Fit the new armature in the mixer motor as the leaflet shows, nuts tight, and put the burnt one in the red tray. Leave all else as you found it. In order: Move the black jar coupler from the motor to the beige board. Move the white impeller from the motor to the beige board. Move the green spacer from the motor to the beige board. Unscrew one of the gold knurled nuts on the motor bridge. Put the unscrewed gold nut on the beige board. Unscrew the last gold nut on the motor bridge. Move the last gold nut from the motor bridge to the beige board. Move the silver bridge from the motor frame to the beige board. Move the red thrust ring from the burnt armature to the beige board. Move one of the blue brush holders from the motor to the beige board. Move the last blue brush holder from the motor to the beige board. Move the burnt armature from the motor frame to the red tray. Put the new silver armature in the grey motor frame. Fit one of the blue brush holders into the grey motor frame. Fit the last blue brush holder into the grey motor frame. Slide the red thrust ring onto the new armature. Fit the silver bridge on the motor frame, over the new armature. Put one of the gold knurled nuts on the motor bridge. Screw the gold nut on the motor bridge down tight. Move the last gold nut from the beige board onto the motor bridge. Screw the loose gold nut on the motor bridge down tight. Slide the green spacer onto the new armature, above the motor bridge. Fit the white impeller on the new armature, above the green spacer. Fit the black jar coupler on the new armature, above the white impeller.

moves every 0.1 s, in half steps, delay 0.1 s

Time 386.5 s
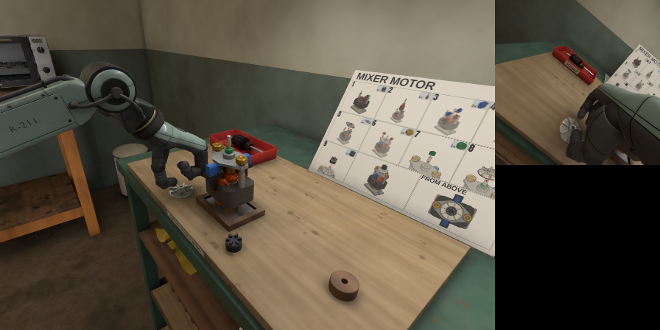C526 R466577386500600500575500566013t522533629i524579631m508552589r487548579e379533309

R500516500
R500512500
R500506500
hold
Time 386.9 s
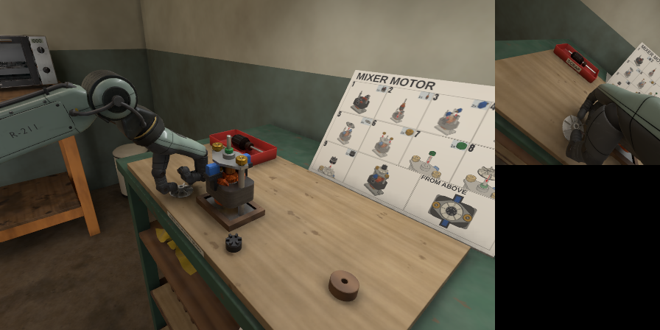C526 R465580386500600500575500566013t522533629i524579631m508552589r487548579e379533309

hold
Rt501501500i500498500
Rt500505500i500495500
Rt500505500i500494500
Ri500494500
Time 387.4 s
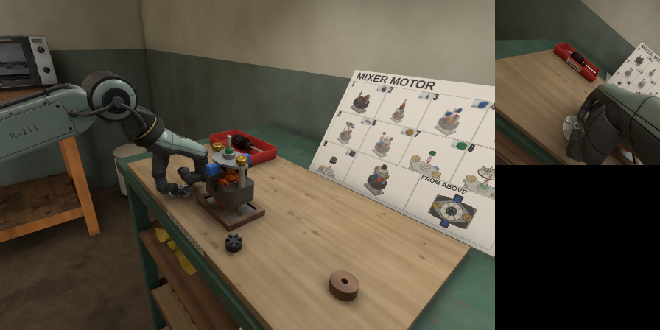C526 R465580386500600500575500566009t522536629i524576631m508552589r487548579e379533309

Ri501494500
Rt500501500i501494500
Rt500502500i501494500
Rt500503500i500494500
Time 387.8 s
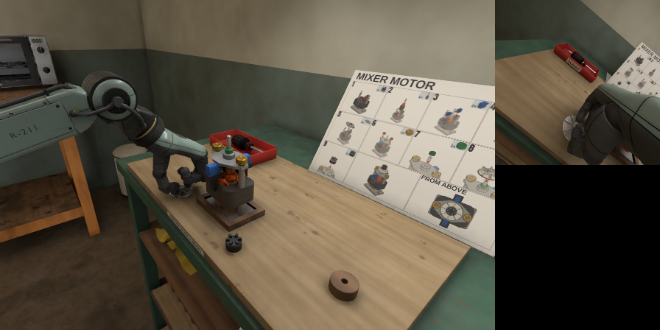C526 R465580386500600500575500566002t522539629i525568631m508552589r487548579e379533309

Rt500500499i500499499
Rt501503498i501497497m500500498r500500499
Ri501497497m500500496r500500497
R500488500t501506498i501495498r500500496
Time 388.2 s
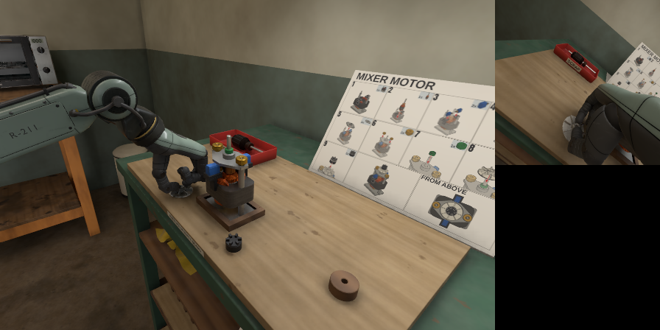C526 R465580386500600500575500566002t522539629i525567631m508552588r487548579e379533309

R500472500m500500496
R503448499t501507497i501494497m500500496r500500497
R505426498500502500500i501493497m500500496r500500497
R513412494
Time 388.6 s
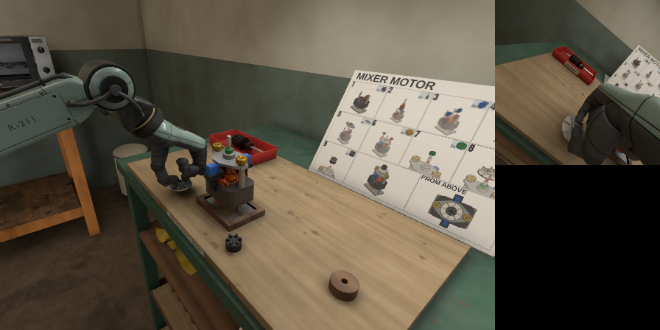C526 R466572385500600500575500566002t522539629i525567631m508552583r487548574e380532310

R520406490499504502500t500508496i501492496m500500496r500501497
R528408486
R536412481499504502500t501509496m500500497r500501497
R547420474m500501497r500501497
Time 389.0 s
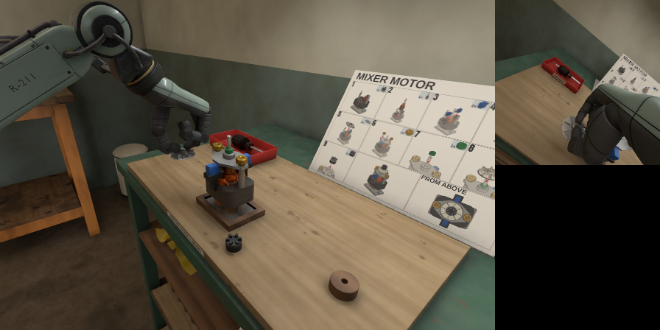C526 R470551383500600501577500564002t522539629i524567632m508552579r487549571e388531315

R558428467499504502500
R568442462500504500500t501508497m500501498r500501498
R573458460498504499500t501505498i501495497m500501499r500502499
R567480464t500506498i501494497
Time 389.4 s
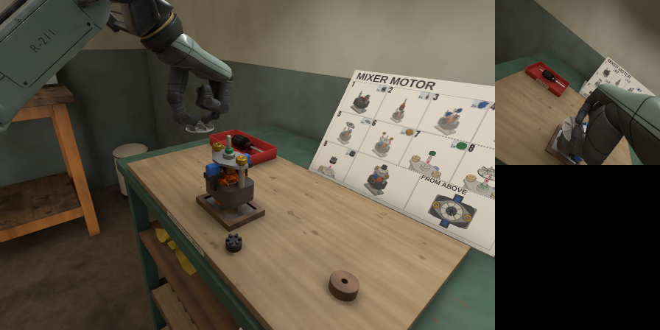C526 R484537375500600501579500562002t522539629i524567632m508554576r487551568e402526318

R555500468t501507497
R534512480t501508496i502493496
R513514492i502492496
R501510498i501493496
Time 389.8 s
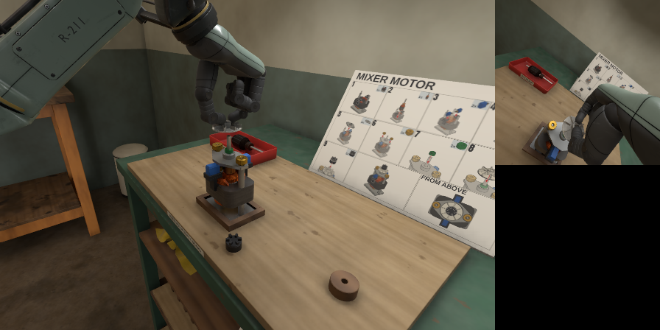C526 R494537369499600500579501561002t522539629i525567632m508554575r487552568e406525317

hold
hold
hold
R501502503500502500500t500506497i501494496
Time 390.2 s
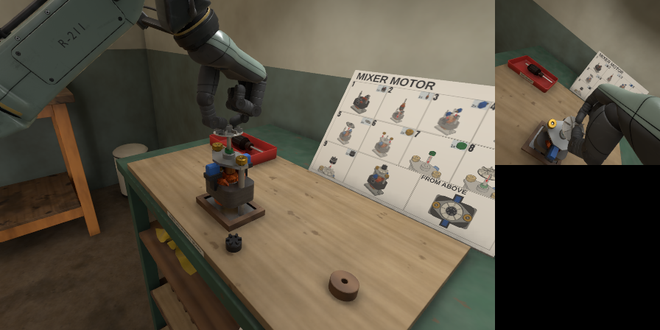C526 R494538369500600500579500561003t522539629i524567632m508554575r487552568e406525317

R501506504t500504498i501496497m500500501
R499510502m500499502r500499501
R500514500i501496498
R500522500m500499502r500499502
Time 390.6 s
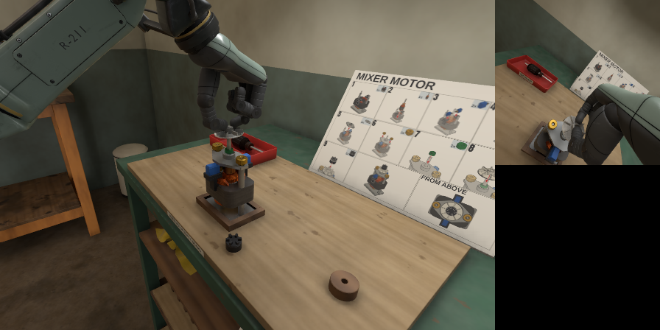C526 R494540370500600500579500561002t522539629i525567631m508554577r487551568e405525317

R500528500
R500526500t501505498m500500501
R499520502t502506498i501495498m500501500
Rm500501499r500500499
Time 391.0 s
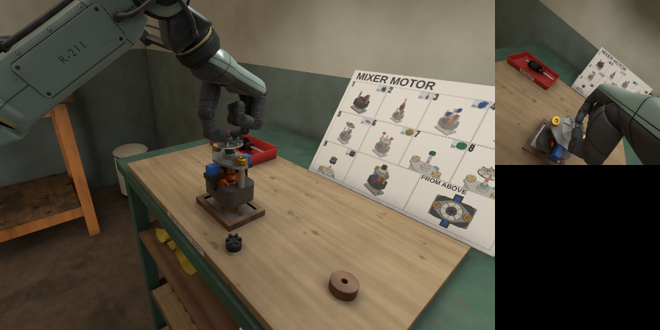C526 R494545370500600500579500561002t521539629i525567631m508553578r487551570e403526316

Ri501495497m500501498r500501498
R499502502t502507497i501494497
Rt502508496i501493496
Rt501506497i501495497
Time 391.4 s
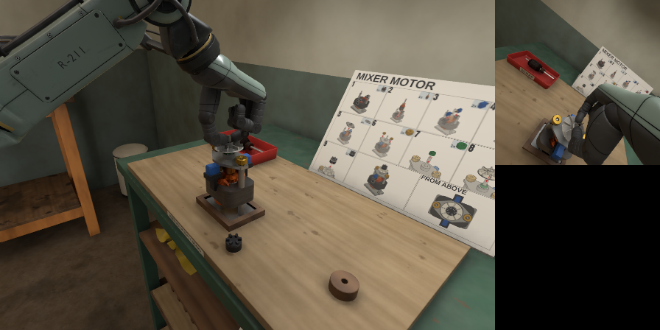C526 R494546370500600500579500561003t522539629i525567631m508554576r487552568e403526316

R499500502t500502499i500498499
Rt500499500i500501500
hold
Rt500499500i500502500
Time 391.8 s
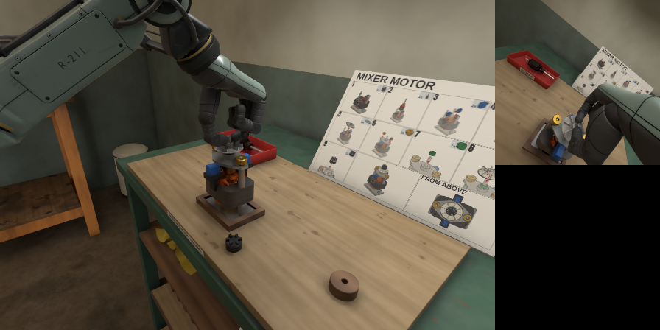C526 R494546370500600500579500561003t521538629i525567631m508554576r487552568e403526316

Rt500498500i500502500
Rt500496500i500503500
Rt500494500i499508500m500499504r500498504
Rt500493501i498511500m500500507r500497507
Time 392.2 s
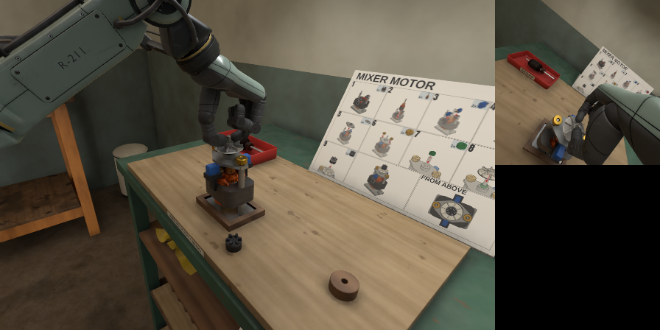C526 R494546370500600500579500561008t521535629i525570631m508554576r487552568e403526316

Rt501496500m500500507r500497508
Rt501500499i499504499m500500507r500499507
Rt501502499m500499506r500500505
Rt500502500m500499505r500500503
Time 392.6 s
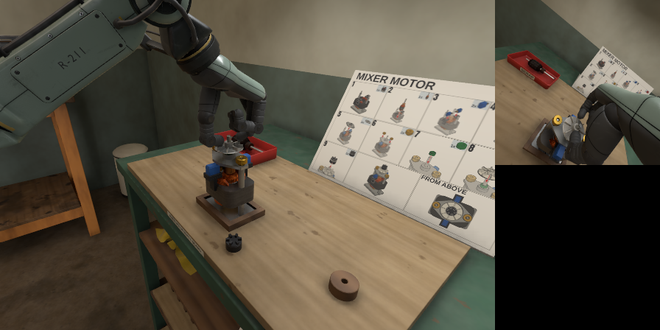C526 R494546370500600500579500561016t522531629i523580631m508553586r487548577e403526316

hold
Rt500501500
hold
R500496500
R500482500
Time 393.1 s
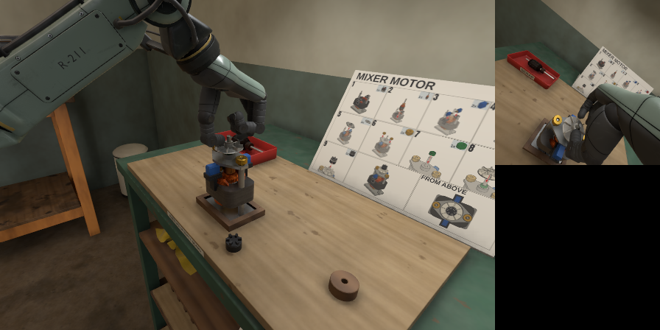C526 R494546370500600500579500561014t522533629i523580630m508553589r487548579e403526316

R499472497
R501476485501500498500
R502486471502500494500
R501508449507500486500
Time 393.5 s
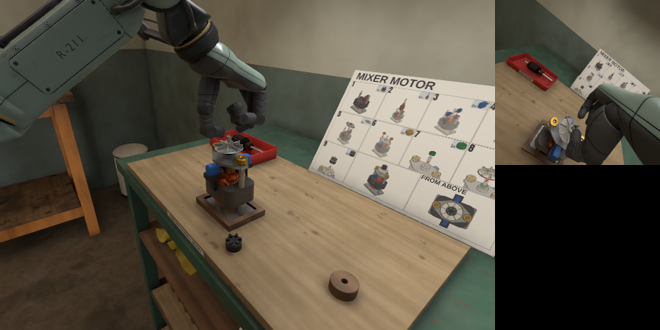C526 R494541368501600500580499561014t522533629i523580630m508553589r487548579e403526315

R503528431510500478500
R501548422510502478500
R502564420508502484500
R505578430501500498500
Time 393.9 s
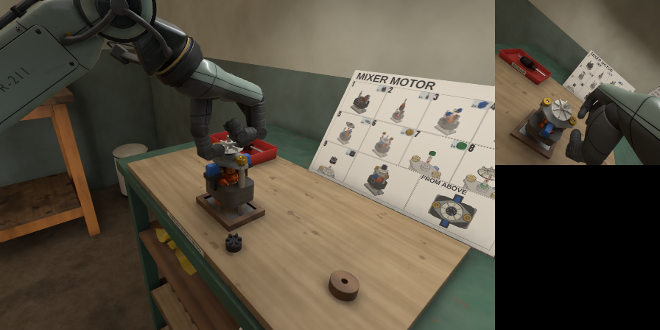C526 R495549353516599507579483560014t522533629i523580630m508553589r487548579e388532305

R509588444494500511500
R510588459490500518500
R507578473488500521500
R505560487492500518500
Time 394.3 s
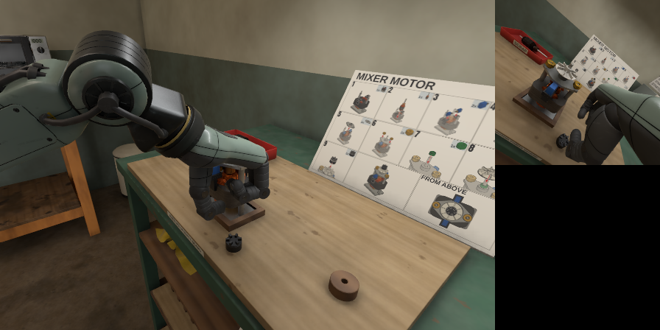C526 R496567341507600503579493560014t522533629i523580630m508553589r487548579e390531304

R501540496495500509500
R498520499
R498504499500500500500
R500500500
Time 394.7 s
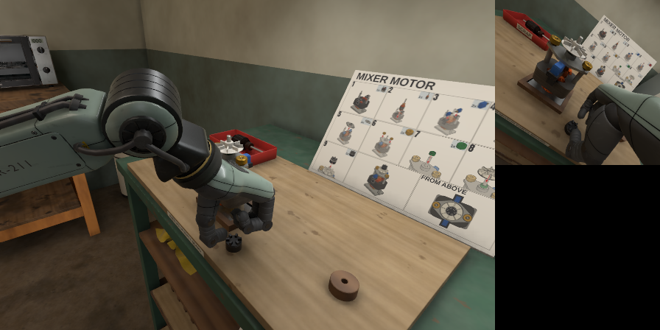C526 R496575340500600500580500561014t522533629i523580630m508553589r487548579e391531304

hold
R502502501t500498500i500502500
R502514501t500494500i499506500
R501526503
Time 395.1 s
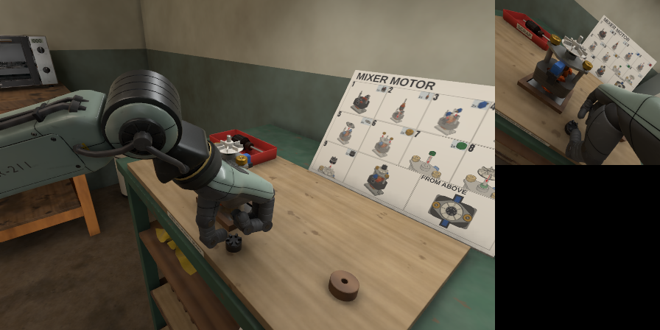C526 R497576340500600500580500561015t522532629i523581630m508553589r487548579e391531304

R501530503
R500526500
R498516499
R500504500
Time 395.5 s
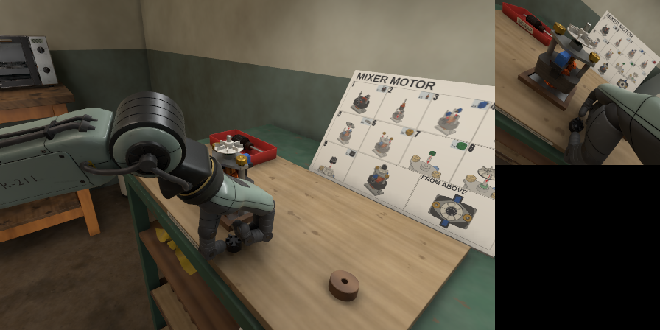C526 R497582340500600500580500561023t522528629i522586630m508553589r487548579e391531304

hold
hold
Rt500502500i500498500
Rt500505500i501495500
hold
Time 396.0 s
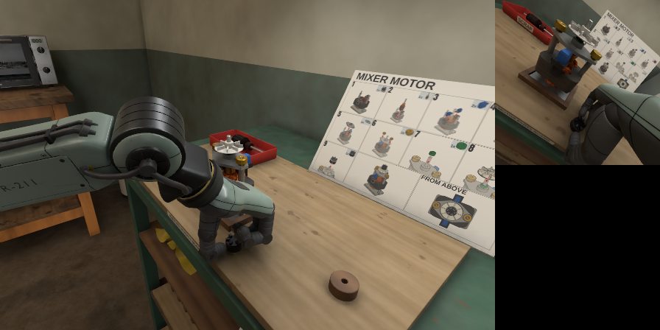C526 R497582340500600500580500561020t522529629i523584630m508553589r487548579e391531304

Ri501495500
Ri500495500
Rt500501500i500495500
Rt500502500i500495500
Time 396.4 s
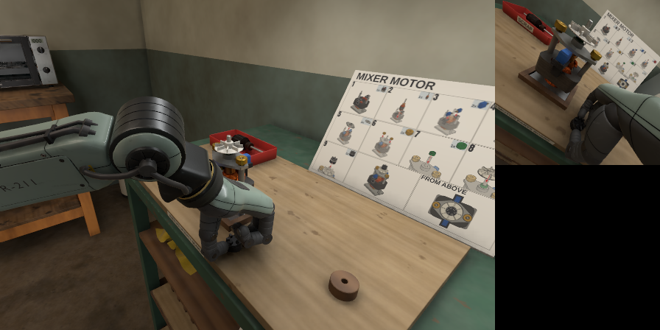C526 R497582340500600500580500561014t522532629i523577631m508553589r487548579e391531304

Rt500499500i500499500
Rt500502498i500497498m500500498r500500498
Rt501505497i501495497m500499496r500500496
R500498500t501507497
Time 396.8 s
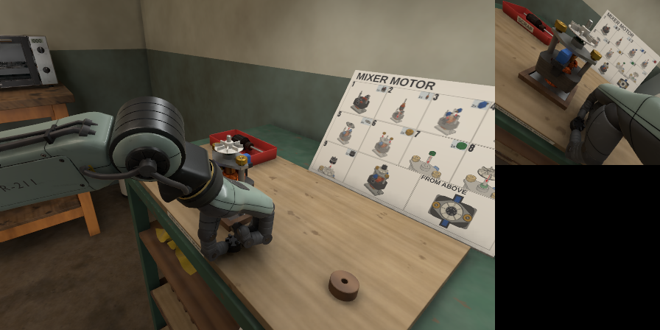C526 R497582340500600500580500561012t522534628i524576630m508552587r487548577e391531304

R500482500t500507498i501493498m500500496r500500496
R500462500t500506499m500500496r500500497
R498436506502500494500m500500496r500500497
R496416511504500489500m500500496r500501497
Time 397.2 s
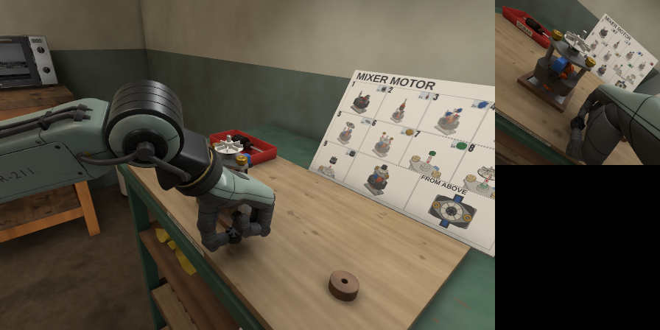C526 R497573341502600501580498561010t523535628i524576630m508552582r487548573e391531304

R495406521504500489500m500500496r500501497
R495404534504500493500
R494408547m500501497r500501497
R494416559499498502500
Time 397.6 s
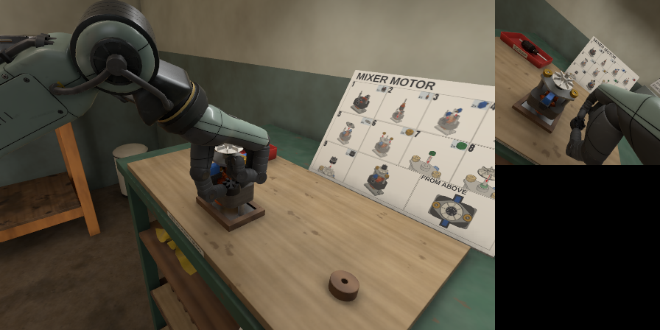C526 R496552348509600504579491560010t523535629i524576630m508552578r487550570e392531306

R495426570496498507500
R494438578495500513500m500501499r500502499
R494460574495500513500
R494482559497500509500
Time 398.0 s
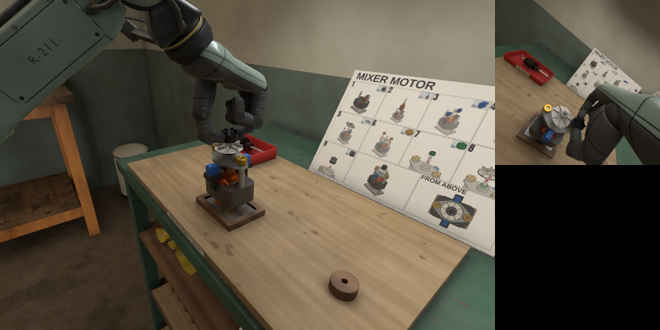C526 R494539364501600500579499561011t523535629i524576630m508554576r487552567e404526315

R496500535
R498510512
R499508502
hold
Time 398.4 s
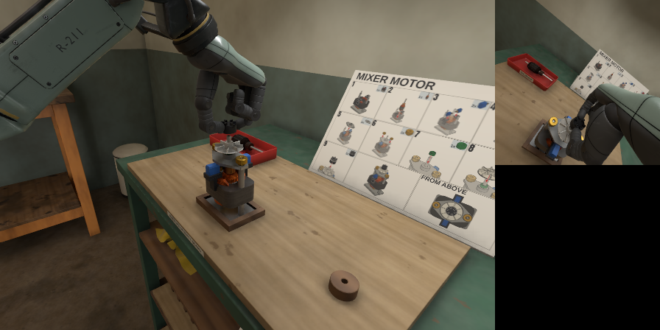C526 R494540369500600499580501561011t523535629i524576630m508554576r487552567e405526317

hold
R500504500
R500508500503498499500
R500512500
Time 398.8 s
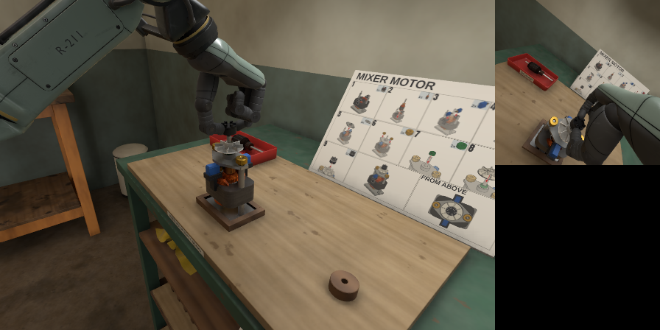C526 R494541369500600500579500561011t523535629i524576630m508554576r487552567e404526316

R500514500
R500516500
R500518500
hold
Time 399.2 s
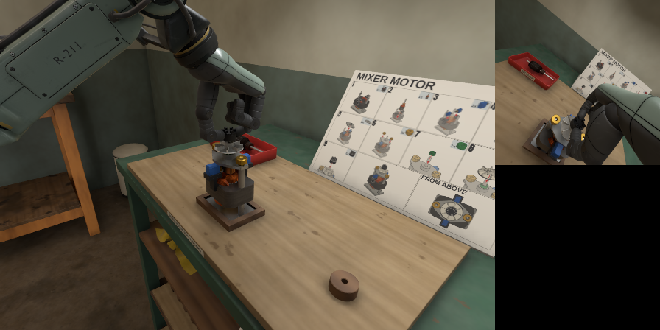C526 R494545369500600501579500561011t523535629i524576630m508554576r487552567e403527315

R500502500
hold
hold
Rt500503499i501496499
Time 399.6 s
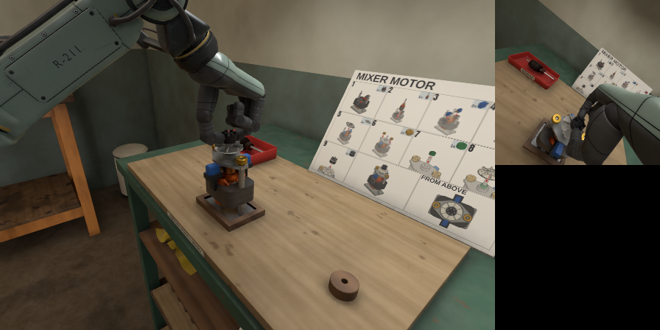C526 R494545369500600501579499561011t523535628i524576630m508554576r487552567e402527315

Rt500499500i500499500
Ri500501500
Rt500499500
Rt500499500i500501500
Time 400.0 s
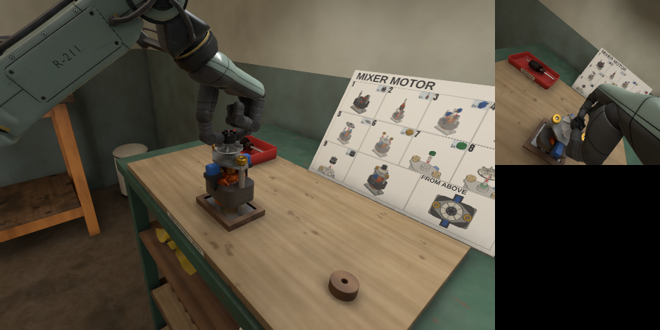C526 R494545369500600501579499561013t523534629i523577631m508554576r487552567e402527315

Rt500498500i500501500
Rt500494501i499505499m500500501r500500501
Rt500491501i499509499m500499506r500498505
Rt499490502i499511500m500498509r500499506
Rt497490507i498511506m500498509r500499506
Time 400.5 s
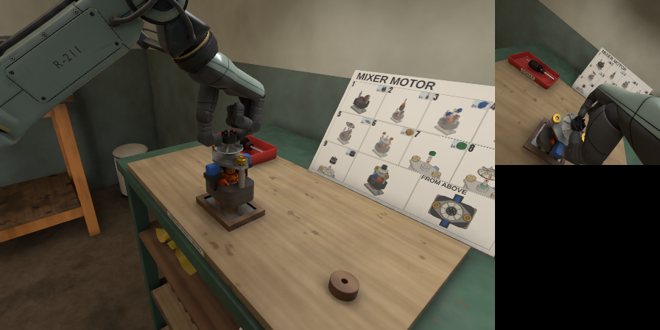C526 R494545369500600501579499561024t523526629i523584630m508553580r487551570e402527315

Rt497495505m500500507r500499506
Rr500498505
Rr500498504
Rm500500501
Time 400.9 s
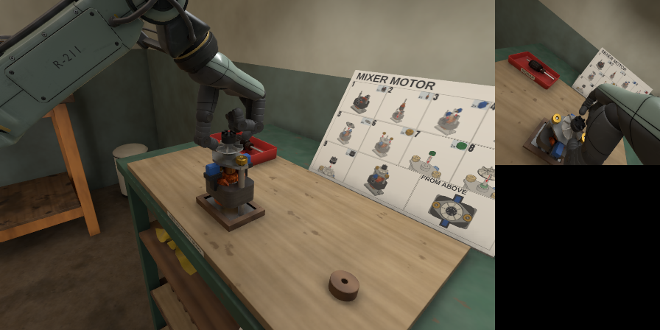C526 R494545369500600501579499561035t519519635i521593636m508552588r487549578e402527315

Rt501500500
Rr500500501
hold
hold
R500492500
